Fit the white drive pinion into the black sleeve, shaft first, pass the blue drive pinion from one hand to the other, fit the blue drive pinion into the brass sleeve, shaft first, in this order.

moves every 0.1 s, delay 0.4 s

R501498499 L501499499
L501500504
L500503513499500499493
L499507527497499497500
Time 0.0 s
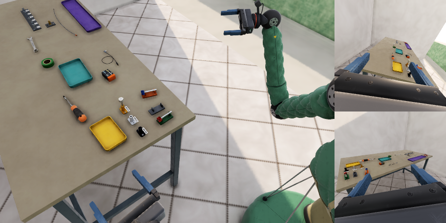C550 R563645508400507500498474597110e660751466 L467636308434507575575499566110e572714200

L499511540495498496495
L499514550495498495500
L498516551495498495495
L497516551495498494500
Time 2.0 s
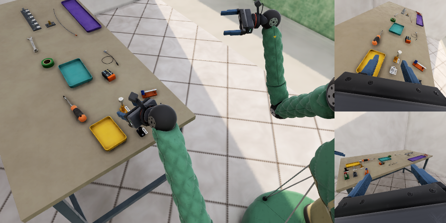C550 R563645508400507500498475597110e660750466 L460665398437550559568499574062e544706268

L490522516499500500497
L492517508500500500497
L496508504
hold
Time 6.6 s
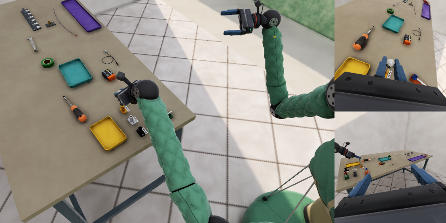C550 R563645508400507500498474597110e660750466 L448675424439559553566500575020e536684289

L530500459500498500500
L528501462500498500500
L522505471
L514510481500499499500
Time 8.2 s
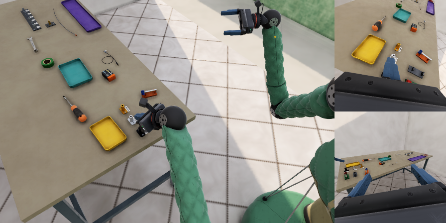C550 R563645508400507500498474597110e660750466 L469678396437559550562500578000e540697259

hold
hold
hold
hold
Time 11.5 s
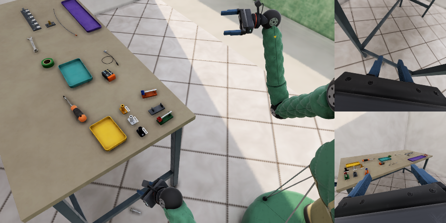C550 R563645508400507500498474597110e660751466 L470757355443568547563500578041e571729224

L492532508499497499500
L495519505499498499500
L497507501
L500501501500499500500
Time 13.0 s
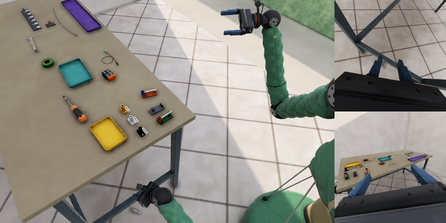C550 R563645508400507500498474597110e660750466 L462789363441571539555500583041e573738243

R501508499e499511501 L501509500e498510503
R501511499e499513501 L501511500e498513503
R502514499e499517500 L501514499e499516502
R502518499e499520500 L501518500e499519503
R501521499e500523499 L500521500e499522503
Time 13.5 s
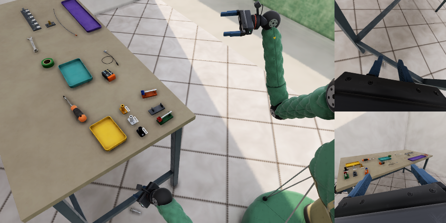C550 R563647508400507500498474597110e660752466 L461791363441571539555500583041e572739243

R501524499e500525497 L500524500e500524504
R501527499e501526495 L500527499e501524504
R501524499e500525497 L501525499e500523503
R501521499e500522499 L501520500e499522503
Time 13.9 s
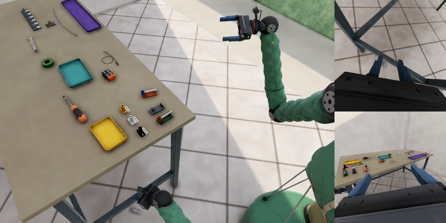C550 R563654508400507500498474597110e660758466 L462798363441571539555500583041e572745243

R501519499e499522500 L501519500e499522503
R501519499e499521500 L501519500e499521503
R501520499e499522500 L500520500e499521503
R501521499e500523499 L500521500e499522503
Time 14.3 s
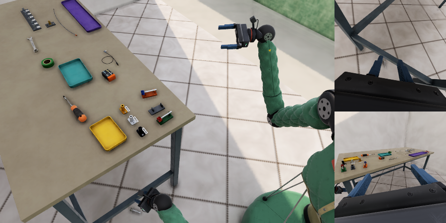C550 R563665508400507500498474597110e660769465 L461809363441571539555500583041e573755244

R501519499e500522500 L500520500e499522502
R501520499e500522500 L501520499e499522502
R501520499e499522500 L501520499e499522502
R501519499e499521501 L500519500e499521502
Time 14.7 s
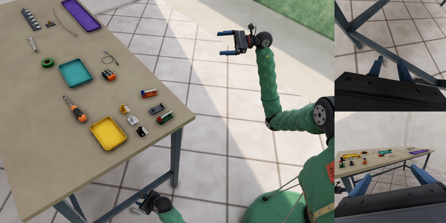C550 R563673508400507500498474597110e660778465 L462817363441571539555500583041e573764244

R501519499e499522500 L500519500e499522503
R501520500e499523500 L501520500e500523503
R501522500e500524498 L501522500e500523503
R501520499e500522499 L500520500e499521502
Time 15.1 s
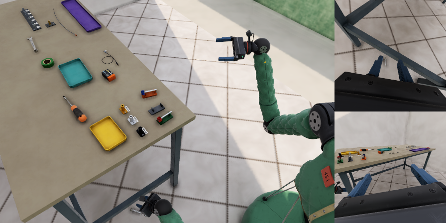C550 R563683508400507500498474597110e660787465 L462827363441571539555500583041e573773244

R501520499e500522499 L500520499e499521502
R501519499e499521500 L500519499e499522502
R501519499e499522500 L501519500e500522502
R501520499e500522499 L501521500e500522503
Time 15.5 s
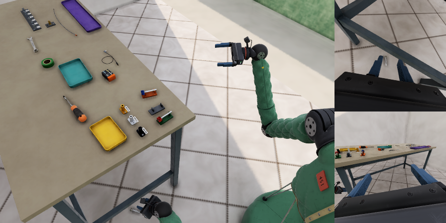C550 R563692508400507500498474597110e660796465 L462836363441571539555500583041e573782244

R501520499e500522499 L500520500e500521502
R501519499e500522500 L500519500e499521502
R501520499e500522500 L500520500e499522502
R501520500e500522500 L501521499e500523502
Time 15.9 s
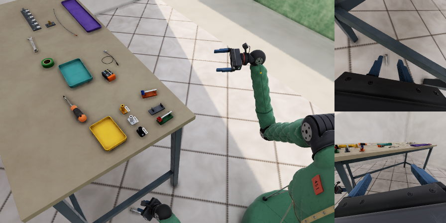C550 R563701508400507500498474597110e660805465 L462845363441571539555500583041e573791244

R501521500e500522499 L500521500e500522502
R501519499e499522500 L500519500e499522502
R501521499e500523499 L500520500e500522502
R501520499e500523499 L500520499e500522502
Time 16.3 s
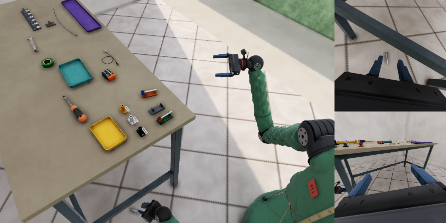C550 R563710508400507500498474597110e660814465 L462854363441571539555500583041e572800244

R501520499e500522499 L500520500e500522502
R501519499e499522500 L501520500e500522502
R500520499e500522500 L501520500e500522502
R500520500e500522500 L500520500e500522501
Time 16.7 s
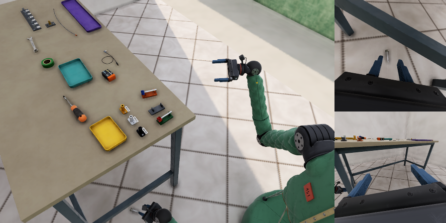C550 R563719508400507500498474597110e660823465 L462863363441571539555500583041e572809244

R501520500e500522499 L500520500e499522502
R501519499e500522499 L500520500e500522502
R501520499e500522499 L500520500e500522501
R501520499e500523500 L500520500e500522501
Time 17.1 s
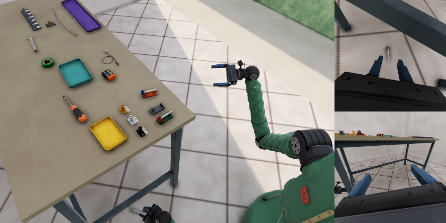C550 R563728508400507500498474597110e660832465 L462872363441571539555500583041e573818244

R501518500e499522501 L500518500e499522500
R501515499e498520504 L500516500e499522500
R500512499e498516504 L500511500e499518500
R501508499e500511501 L500508500e500512500
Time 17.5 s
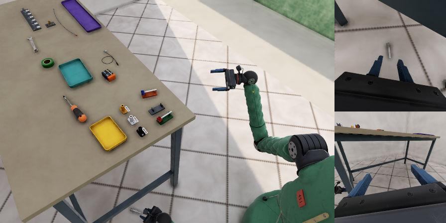C550 R563737508400507500498474597110e660841465 L462881363441571539555500583041e572827244

R501505500e500507499 L500505500e500507501
hold
hold
hold
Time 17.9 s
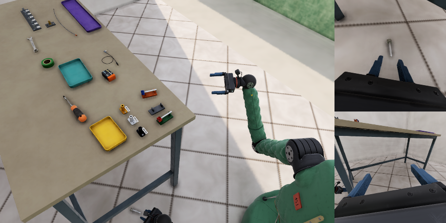C550 R563743508400507500498475597110e659849467 L462887363441571539555500583041e572836244

hold
L495504503500499500497
L489508507500497500495
L483513513500494500500
L479516514500493501500
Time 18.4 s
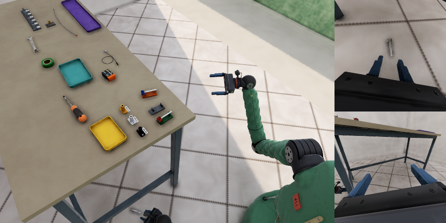C550 R563744508400507500498474597110e659850467 L461889363441571539555500583041e572837244

L478517516500493501500e493498538
L479515513500494500500e485488530
L483509510500496500500e484486522
L487505506e490491516
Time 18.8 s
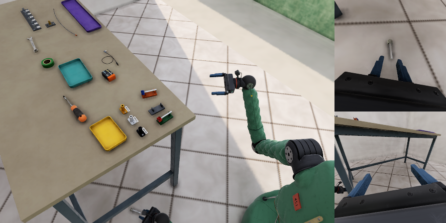C550 R563745508400507500498474597110e659850467 L458891365440571537553500585036e571838250

L492503504e496496513
R501498499 L495501503e498498510
L497499502e499498507
Le499500504
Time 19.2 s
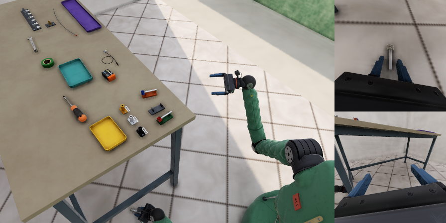C550 R563745508400507500498474597110e659850467 L450899371437571532545500589036e566834262

hold
hold
L499500500501499500494
L498501501501499500490
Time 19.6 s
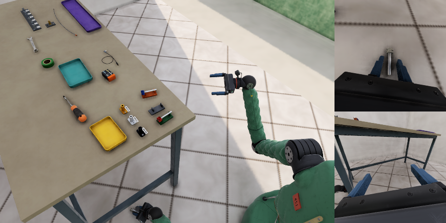C550 R563745508400507500498474597110e659850467 L446900373437571531545500589036e565833265

L498503501
L497502501
hold
hold
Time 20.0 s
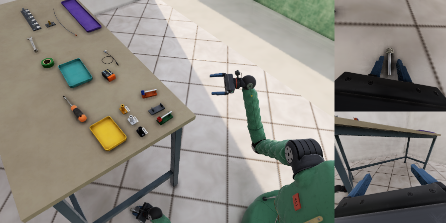C550 R563745508400507500498474597110e659850467 L446900372437571531544500590036e565833266

hold
L501498500500500500474
hold
hold
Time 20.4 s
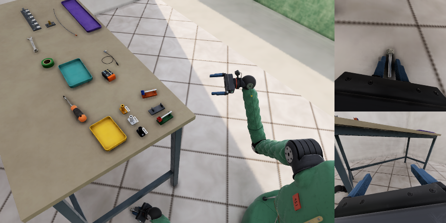C550 R563745508400507500498474597110e659850467 L445902373437571531544499590026e564833267

L500499500
hold
hold
hold
hold
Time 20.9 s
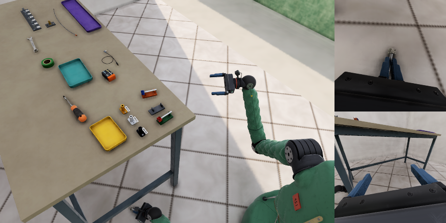C550 R563745508400507500498474597110e659850467 L445902373437571531544500590007e565833267

L501497499
L503494498
L508489495500501501500
L513485492500502501500
L519482487500504500500
L524481485500506500500
L527481482500507500500
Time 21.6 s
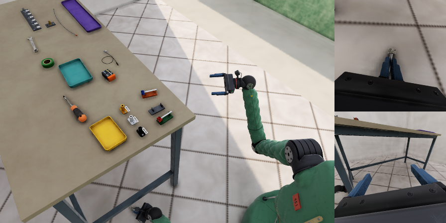C550 R563745508400507500498474597110e659850467 L446901372437571531544500590007e565833266

L526483483500507500500
L521485486500506500500e503496470
L514489491500504500500e501495480
L507494496
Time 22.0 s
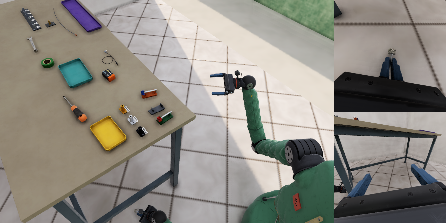C550 R563744508400507500498474597110e659850467 L454894367438570535549500587007e567835254

hold
hold
hold
hold
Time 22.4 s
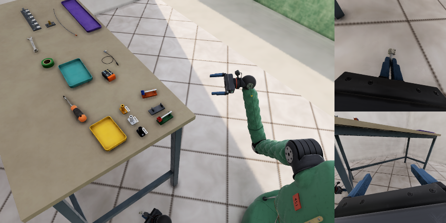C550 R563745508400507500498474597110e659850467 L462889362440570539555501583007e569834241

L500498500
hold
L499498501
hold
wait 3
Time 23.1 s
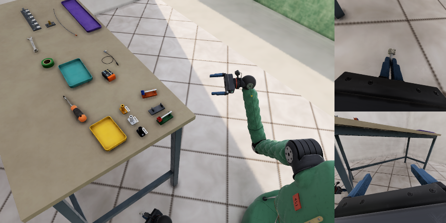C550 R563745508400507500498474597110e659850467 L462889362441570539555501583007e569834240

R500497499 L500497499
R500494499e500496499 L500494499e500496501
R501489499e500492499 L500490500e500491501
R501485500e501488498 L500485501e500487502
R501484500e501486498 L501483500e500485502
R501480500e501482498 L500480500e500482501
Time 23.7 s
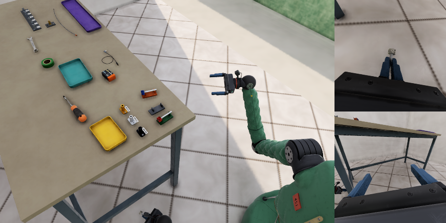C550 R563744508400507500498475597110e659850467 L462889362441570539555501583007e569834241

R501477499e500480499 L500478500e500480501
R501474499e499478501 L500474500e500479501
R500471499e499475504 L501471499e499477500
R501472499e499476503 L500472500e499477500
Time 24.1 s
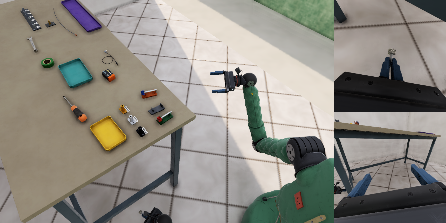C550 R563739508400507500498474597110e659846467 L462883362441570539555501583007e569829241

R501476499e500479500 L500476500e500479502
R501478500e500480498 L500478501e500480502
R500478500e500480499 L501478500e500480502
R501476499e500479500 L501476500e500479502
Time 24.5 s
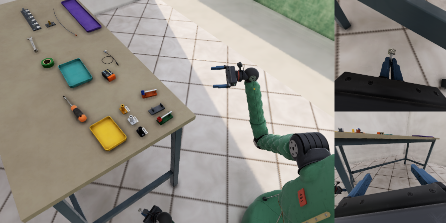C550 R563728508400507500498474597110e659836468 L462873362441570539555501583007e569820240

R501476499e500479500 L500476500e500479502
R501477499e500480499 L500477500e500479502
R501478500e500480498 L500478500e500479502
R501477499e500480498 L501478500e500479502
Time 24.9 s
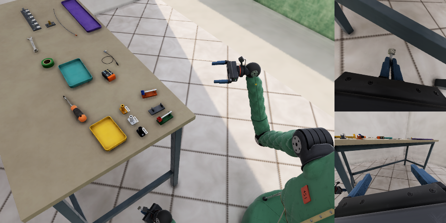C550 R563720508400507500498474597110e659827468 L462864362441570539555501583007e569811240

R501477499e500479499 L500477500e500478502
R501478499e500480498 L500477500e500479502
R501476500e500478500 L500476500e500478502
R501476499e500478500 L501476500e500478502
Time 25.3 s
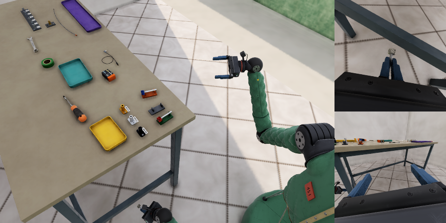C550 R563711508400507500498475597110e659819468 L462856362441570539555501583007e569803240

R501476499e500479499 L501477499e500479502
R501477499e500479498 L500477499e500478502
R501475499e499478500 L500476500e499478502
R501476499e499478500 L500475500e499478502
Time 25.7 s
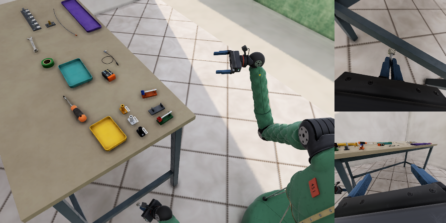C550 R563702508400507500498474597110e659810468 L462847362441570539555501583007e569794240

R501477499e500479500 L501476500e500479502
R501477500e500479499 L500477500e500479502
R501477499e500479499 L501478500e500479503
R501477499e500479499 L500478500e500478503
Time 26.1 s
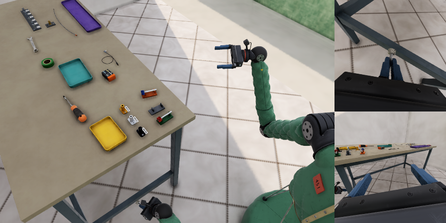C550 R563694508400507500498474597110e659801468 L462839362441570539555501583007e569785240

R501476499e500479499 L501476499e499478502
R501476499e499478499 L500476500e499478502
R501476499e499478500 L500476500e499478502
R501477499e500479499 L500477500e500479503
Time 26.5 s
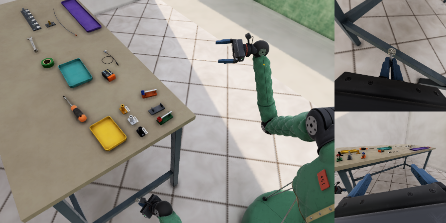C550 R563684508400507500498474597110e659792468 L462829362441570539555501583007e569776240

R501476500e500478500 L501476499e500479502
R501477499e500479499 L501477499e500479502
R501477499e499479499 L501477500e499478503
R501477499e499479499 L500477500e499478503
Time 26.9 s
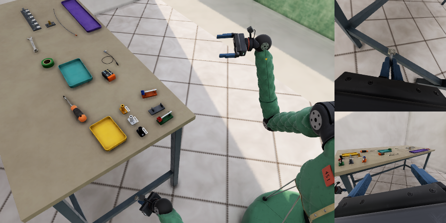C550 R563675508400507500498474597110e659783468 L462820362441570539555501583007e569767240

R501476499e499478500 L500476500e499478503
R501477499e500479499 L500477500e499479503
R501476499e500479500 L501477500e499478503
R501476499e499478500 L501477499e499478503
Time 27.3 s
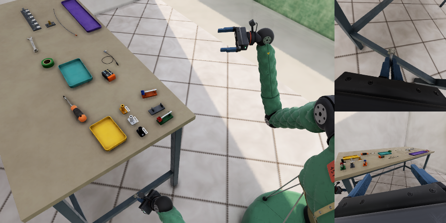C550 R563667508400507500498474597110e659774468 L462811362441570539555501583007e569758240

R501476499e499478499 L501476499e499478503
R501478499e500479499 L501477500e499479503
R501477499e500479499 L500477500e499479503
R501479499e500480497 L500479500e500479504
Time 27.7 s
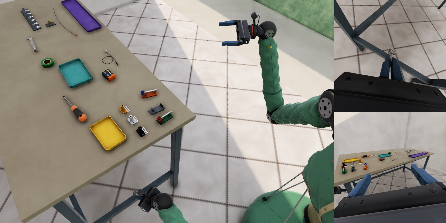C550 R563658508400507500498474597110e659765468 L462802362441570539555501583007e569749240

R501483499e500483494 L501484499e500480505
R501487499e500487496 L501487500e500485504
R502490499e500492498 L501490499e499490503
Re499496500 Le499496503
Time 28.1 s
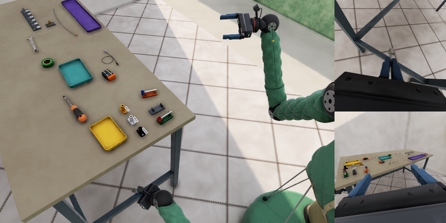C550 R563649508400507500498474597110e659756468 L462794362441570539555501583007e569740240

R501496499 L500496499
hold
hold
hold
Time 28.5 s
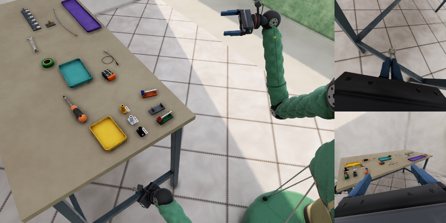C550 R563645508400507500498474597110e660751466 L462790362441570539555501583007e569734240

L503491498501501501500
L505482496501502502500
L509468493502504503500
L513457492503506504500
L516449489503507506500
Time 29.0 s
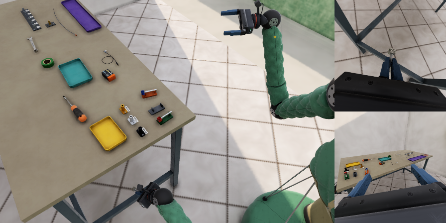C550 R563645508400507500498474597110e660751466 L462789362441570539555501583007e569734240

R500498499 L517445489504507506500e499485467
R496498495498499499500 L517442488504507506500e498482467
R491498489496499497494 L517441488504507506500e497480468
R481499479493498494500 L518441489504508507500e498480470
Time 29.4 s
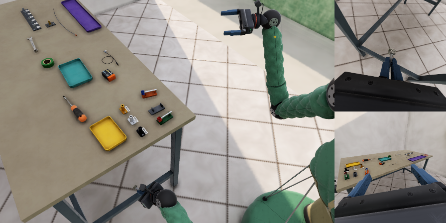C550 R563645508400507500498474597110e660751466 L466776359440566545560501580007e570732232

R472500470490497492488 L517442490504508507500e497479472
R465500463487496491500 L515442492504508507500e495478476
R462500459485495490494 L513442496504508506500e492477481
R460500457484495489500 L511439502504508507500e489476485
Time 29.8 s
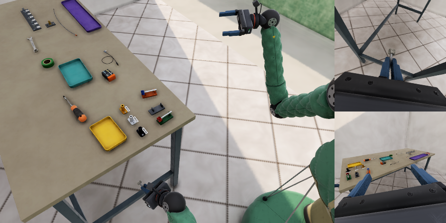C550 R560645505401510498496478598108e659750467 L473753355439559553568503574007e570725218

R461500458485495488494 L510439505504509507500e487474489
R462500458485495489500 L509439507504509508500e486474491
R462499457485495489494 L508440507505509508500e486473493
R461499457484495489500 L507441511505509508500e483472498
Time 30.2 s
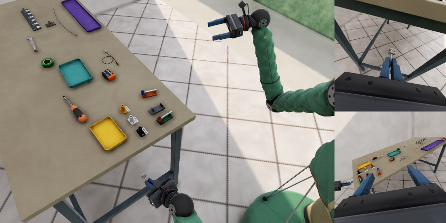C550 R547646492403520491490495599092e654745474 L478733352440551562574506567007e569717207

R461498457484495489495 L503442516505509507500e481472502
R461499456484495489500 L500443522504509507500e476471511
R462499458485495489494 L496446526504508507500e475473517
R461498457485494489500 L494448531504508507500e473472522
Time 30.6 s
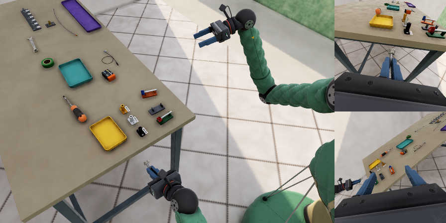C550 R530646475408532479484519597080e643737482 L482709355443541571581511558007e564706202

R462497458485495489494 L492455533504507506500e474474525
R462497457484495489500 L489463537503506506500e474477531
R461497456484495489495 L486469541503505505500e474479538
R462497456484495490500e451496479 L484477544503505504500e476482541
